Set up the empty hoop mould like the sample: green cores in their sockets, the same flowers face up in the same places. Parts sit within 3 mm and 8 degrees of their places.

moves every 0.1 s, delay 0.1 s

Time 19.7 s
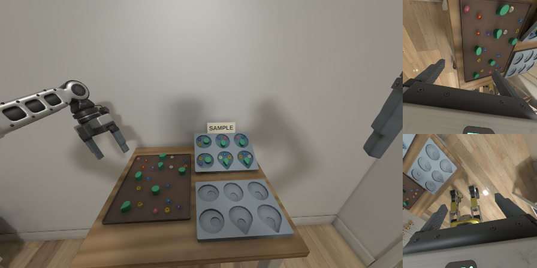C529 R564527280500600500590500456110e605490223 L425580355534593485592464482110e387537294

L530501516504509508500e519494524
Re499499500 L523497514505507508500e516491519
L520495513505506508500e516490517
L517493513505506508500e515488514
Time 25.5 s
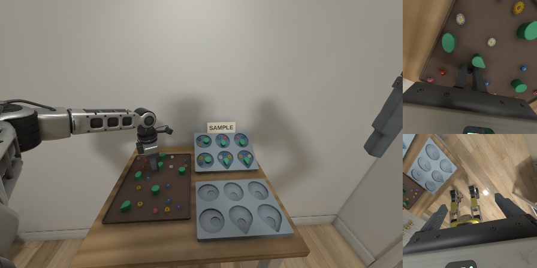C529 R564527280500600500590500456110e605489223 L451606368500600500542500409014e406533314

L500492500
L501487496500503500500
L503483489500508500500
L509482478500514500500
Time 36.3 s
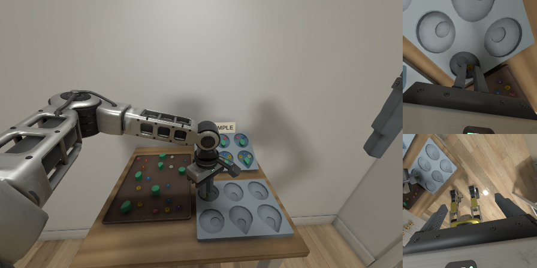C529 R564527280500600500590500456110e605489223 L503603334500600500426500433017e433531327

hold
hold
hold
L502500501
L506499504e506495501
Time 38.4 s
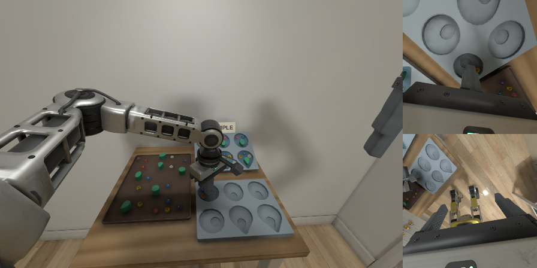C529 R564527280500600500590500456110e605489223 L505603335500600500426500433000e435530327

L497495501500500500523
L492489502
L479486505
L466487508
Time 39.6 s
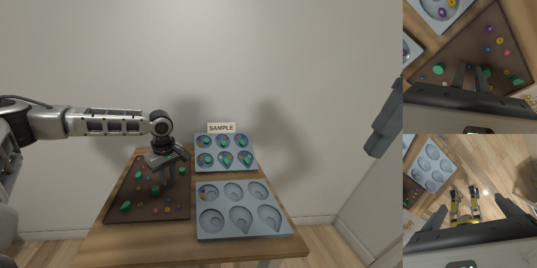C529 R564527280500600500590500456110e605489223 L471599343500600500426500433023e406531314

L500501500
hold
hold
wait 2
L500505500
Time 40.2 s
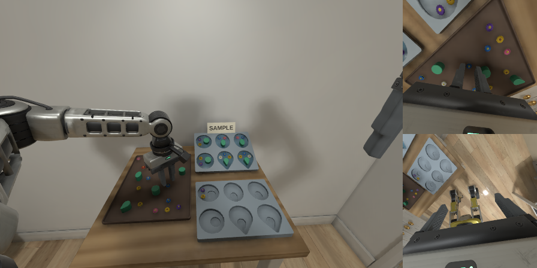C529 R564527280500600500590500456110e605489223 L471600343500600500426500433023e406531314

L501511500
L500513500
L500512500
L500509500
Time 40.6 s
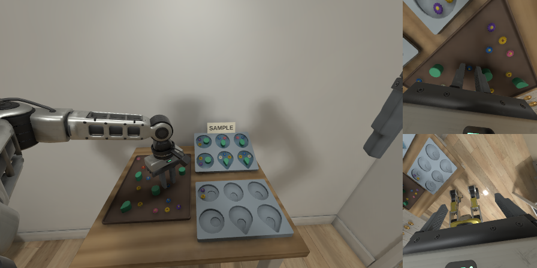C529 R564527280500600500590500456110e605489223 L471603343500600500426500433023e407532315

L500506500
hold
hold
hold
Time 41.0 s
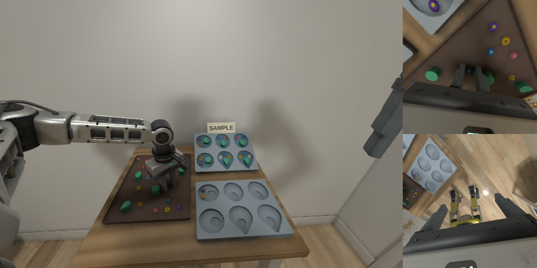C529 R564527280500600500590500456110e605489223 L471606343500600500426500433023e407533315

L500500500500500500490
hold
hold
hold
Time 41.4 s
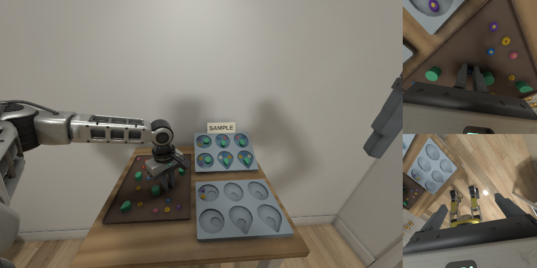C529 R564527280500600500590500456110e605489223 L471606343500600500426500433014e407533315

L500497500
L500492500
L504486500
L510482499500499500500
L523481499500498500500
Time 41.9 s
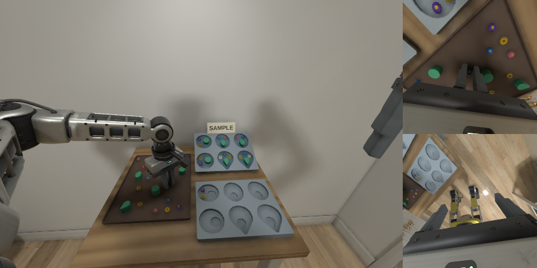C529 R564527280500600500590500456110e605489223 L471603343500600500426500433014e407532315

L538482498500498500500e529489517
L549485497500497500500e541488521
L554489497500497500500e546489520
L555494497500497500500e551493518
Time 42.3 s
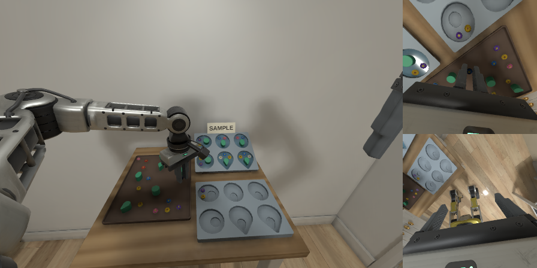C529 R564528280500600500590500456110e605489223 L486596343500600500428500430014e418528321

L556498497500497500500e550496514
L555502497500497500500e552501511
L552505497500497499500e550504507
L543508497500498499500e541505503
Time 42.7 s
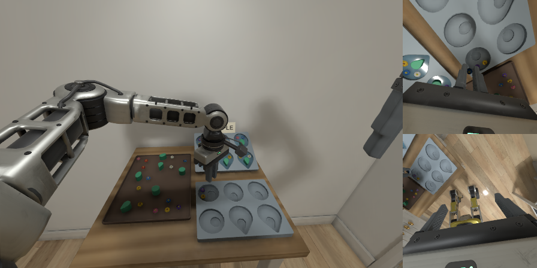C529 R564528280500600500590500456110e605489223 L510594341499600500431499427014e441527328

L529511498e528506501
L515510500500499500500
L505506501
hold
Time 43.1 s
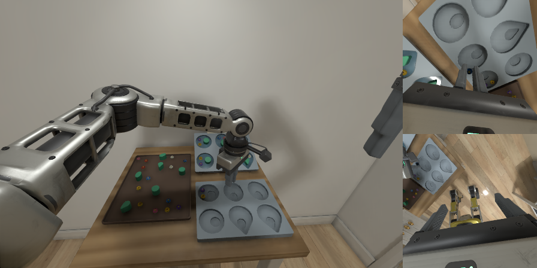C529 R564527280500600500590500456110e605489223 L524598340499600499433499425014e454529328

L499500500
hold
hold
hold
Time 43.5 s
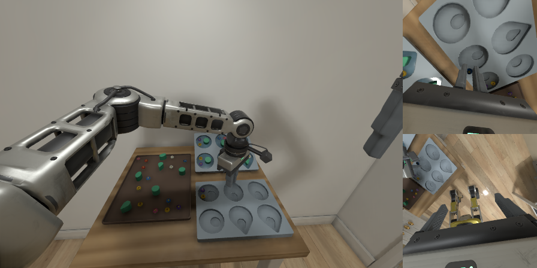C529 R564527280500600500590500456110e605489223 L524599340500600500433499425014e455529328

hold
L500506500
L500512500
L500515500
L500513500
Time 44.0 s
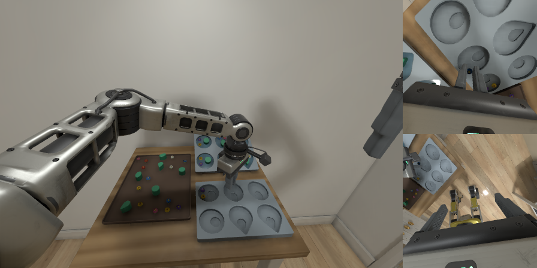C529 R564527280500600500590500456110e605489223 L524602340499600500433499425014e455530329

L500510500
L500506500
hold
hold
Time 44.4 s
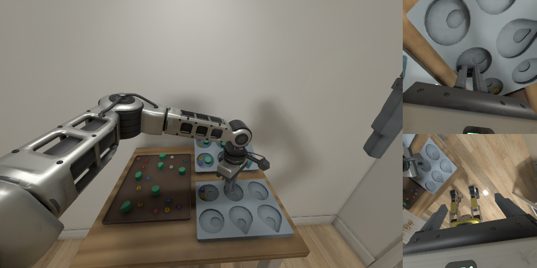C529 R564527280500600500590500456110e605489223 L524606340499600500433499425014e455533329

L500500500
hold
L500500500500500499503
hold
L500499500
L500494500
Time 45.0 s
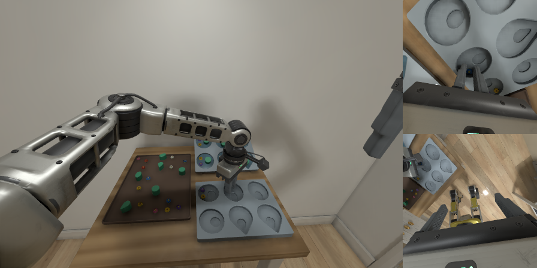C529 R564527280500600500590500456110e605489223 L524606340500600500433500425017e455533329

L499488500
L494484498
L486483495
L471484491e470486498
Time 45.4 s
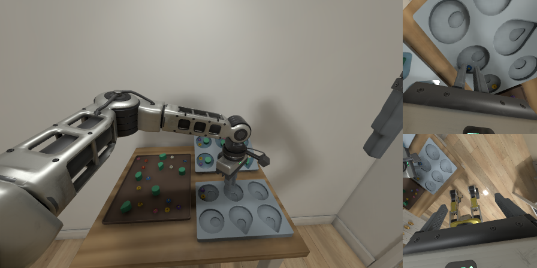C529 R564527280500600500590500456110e605489223 L523601340500600500433500425017e453531329

L459485487
L452489484
L450494484500501501500
L449497484
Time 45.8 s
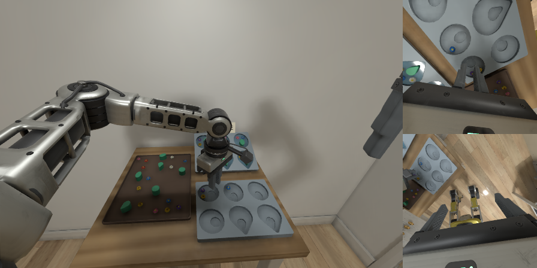C529 R564528280500600500590500456110e605489223 L507595335501600500433501425017e436526327

L449499483
L448501483
L449503483
L452506484
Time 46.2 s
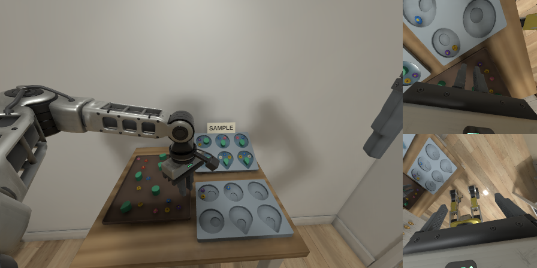C529 R564528280500600500590500456110e605489223 L485594328500600500433500426017e414528319

L456509486
L467511490
L480512494
L492508497
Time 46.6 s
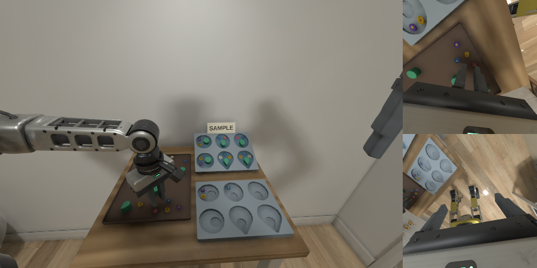C529 R564527280500600500590500456110e605489223 L467598322500600500433500426017e397533306

L498503499500501500500
hold
hold
hold
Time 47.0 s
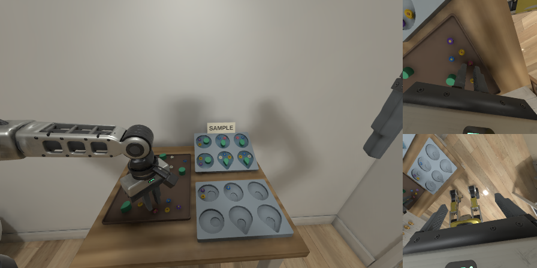C529 R564528280500600500590500456110e605489223 L464600321500600500432500427017e395534304

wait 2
L499505500500500500506
L499511501
L499514501
L500513500
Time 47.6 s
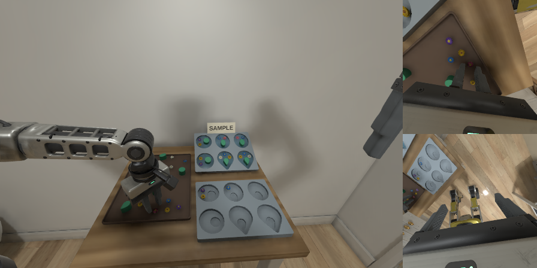C529 R564528280500600500590500456110e605489223 L464603321500600500432500427023e395535304

L500509500
L500505500
hold
L500501500
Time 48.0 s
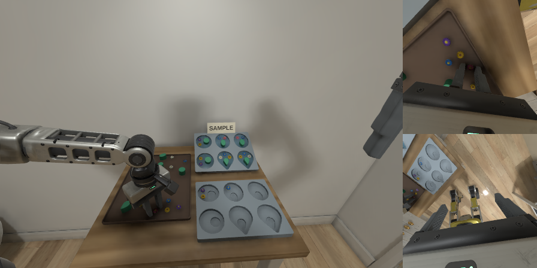C529 R564528280500600500590500456110e605489223 L464606321500600500432500427023e395535305

hold
hold
L500500500500500500490
hold
hold
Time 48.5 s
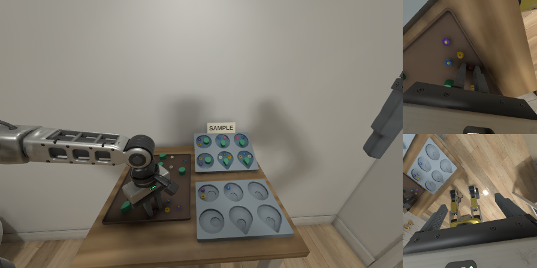C529 R564528280500600500590500456110e605489223 L464606321500600500432500427014e395536305

hold
L500499500
L500494500
L501489501
L507485502500498500500e504492504
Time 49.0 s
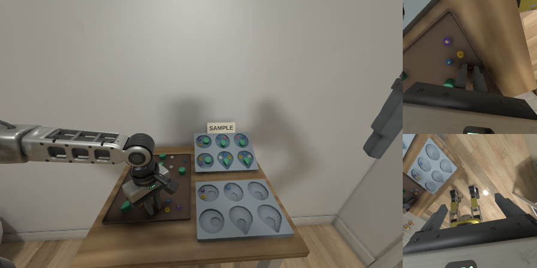C529 R564528280500600500590500456110e605489223 L464605321500600500432500427014e395535305

L516482504500496500500
L530482509500495500500
L543484513499493500500
L550488515500492500500
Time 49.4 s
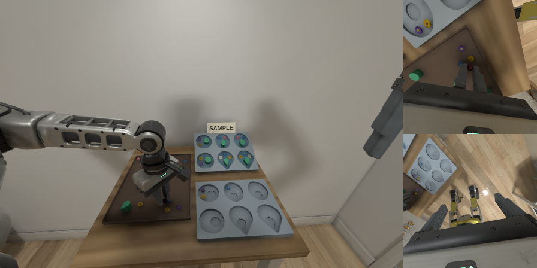C529 R564527280500600500590500456110e605489223 L474597324500600500437500423014e401531310

L553492515500493500500
L553495515500493500500e554490525
L553497516500492500500e552490519
L553499516500492499500
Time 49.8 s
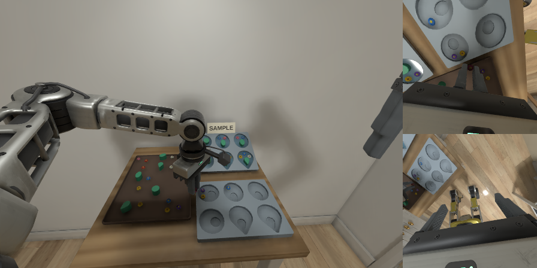C529 R564528280500600500590500456110e605489223 L496594331499600500446499416014e423527323

L553501516500493499500
L551503515501493500500
L547507514501493500500
L535510511501495499500
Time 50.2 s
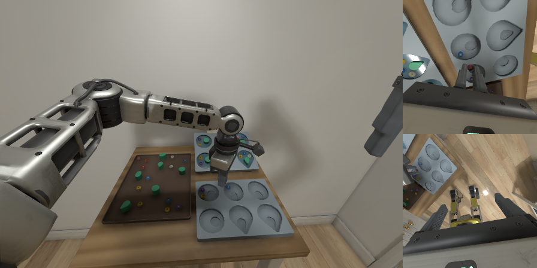C529 R564527280500600500590500456110e605489223 L519594337499600500456499410014e446526328

L521511507500497499500
L509507504
hold
hold
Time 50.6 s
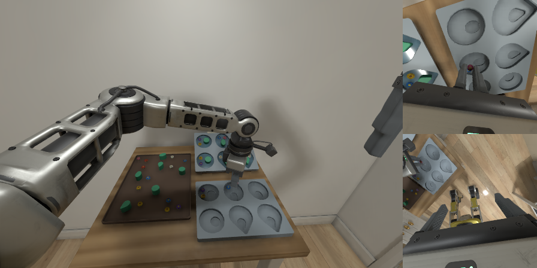C529 R564527280500600500590500456110e605489223 L527598340500600499460499408014e457529328

L499501500
hold
hold
hold
L500506500
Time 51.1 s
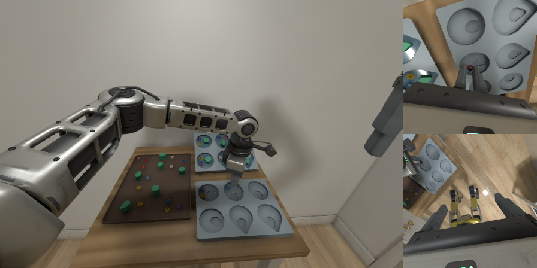C529 R564527280500600500590500456110e605489223 L527598340500600500460500408014e457529328

L500512500
L500515500e502503500
L500514500
L500510500
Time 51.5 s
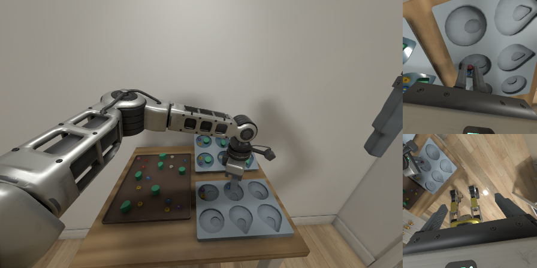C529 R564527280500600500590500456110e605489223 L527603340500600500460500409014e458531328

L500507500
hold
hold
hold
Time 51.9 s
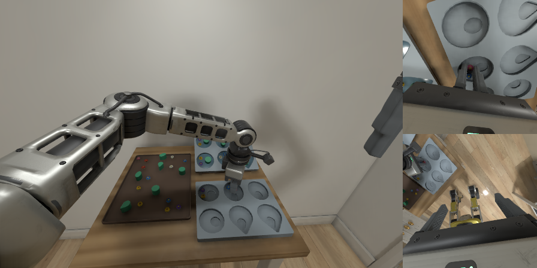C529 R564527280500600500590500456110e605489223 L527606340500600500460500408014e458532328

L500500499500500500503
hold
L500498500
L500493501
L500492501
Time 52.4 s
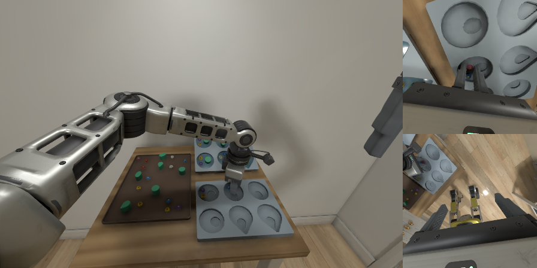C529 R564527280500600500590500456110e605489223 L527605340500600500460500409017e458532328

hold
hold
hold
L500500500500500500483
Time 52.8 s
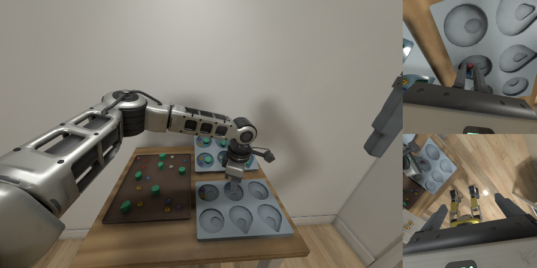C529 R564527280500600500590500456110e605489223 L527603340500600500460500408017e458531328

hold
hold
hold
L500499498
L499499493
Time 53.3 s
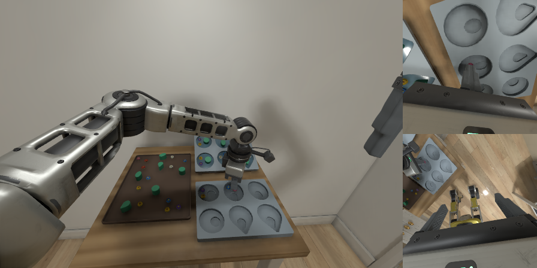C529 R564527280500600500590500456110e605489223 L527603340500600500460500408000e458531328

L499499489
L499500488
L500503491
L500507496
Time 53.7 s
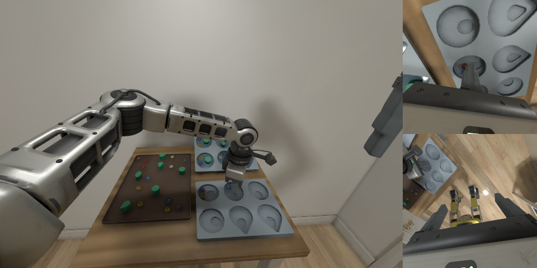C529 R564527280500600500590500456110e605489223 L527603336500600500460500408000e457530328

L501508500
L502505505
L503502507
L503500506
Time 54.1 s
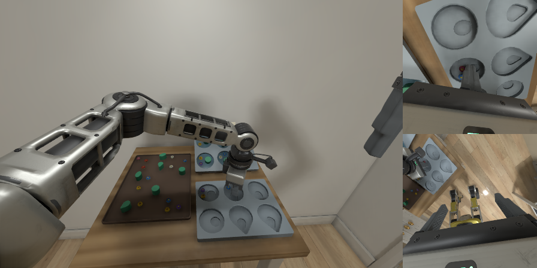C529 R564527280500600500590500456110e605489223 L527606336500600500460500409000e458532328

L502500504
hold
L500497500
L499492498
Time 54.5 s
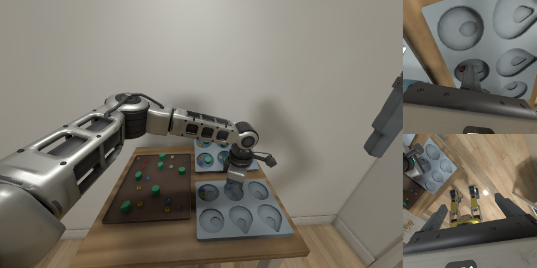C529 R564527280500600500590500456110e605489223 L528606338500600500460500408000e459532328

L499491498
hold
L500499500
hold
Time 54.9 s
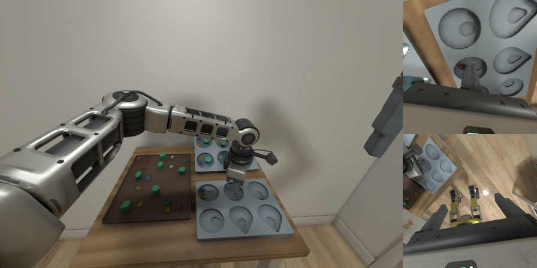C529 R564527280500600500590500456110e605489223 L528603337500600500460500409000e458531328

hold
L496495502500499500517
L491490505500497500500
L479487510500495500500e479489500
L467488515500494500500
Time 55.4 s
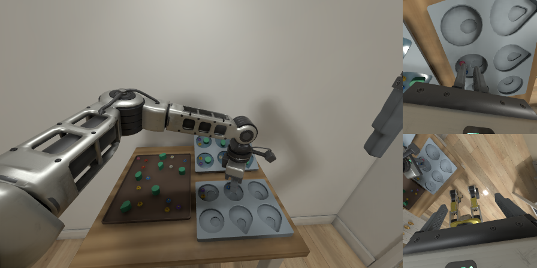C529 R564527280500600500590500456110e605489223 L526601338500600500462500408017e456530328

L458490520500494500500
L453492522500494500500
L452493522500493500500
L452495522500493501500e463497492
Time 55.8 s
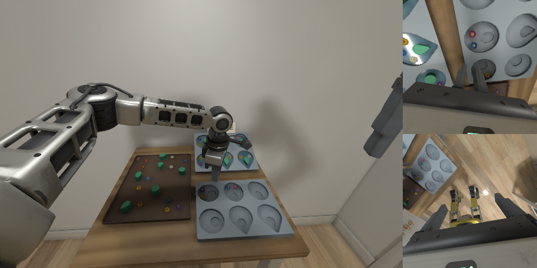C529 R564527280500600500590500456110e605489223 L509597346501600500470500405017e440528328

L452496523500494501500e465496490
L452497523500494500500
L451499523500493500500
L451499523500493500500
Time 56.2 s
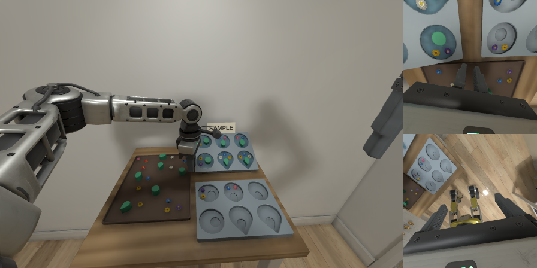C529 R564528280500600500590500456110e605489223 L488595356500600500480500402017e424527324

L452500522500494501500
L452500523500494501500
L452501523500493500500e483500490
L452502523500493500500
